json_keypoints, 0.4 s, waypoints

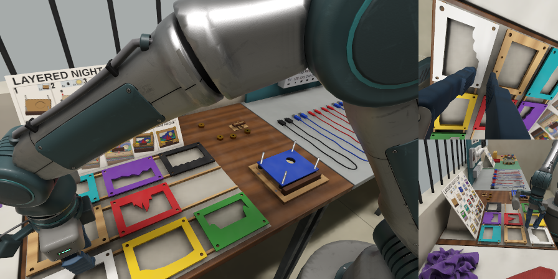R 223 566 57, 15 3 -99, 95 29 15, 26. Base. Camera -65 399 503, 78 -21 -59, -22 -97 5
{"arm": {"points": [205.1, 562.1, 175.3, 201.1, 559.3, 53.2, 244.4, 572.5, 60.1]}, "base": [0.0, 0.0, 0.000]}

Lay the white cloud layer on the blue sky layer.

{"arm": {"points": [201.7, 563.4, 136.1, 198.2, 561.9, 14.0, 241.6, 574.6, 21.2]}, "base": [-0.2, -0.1, 0.000]}
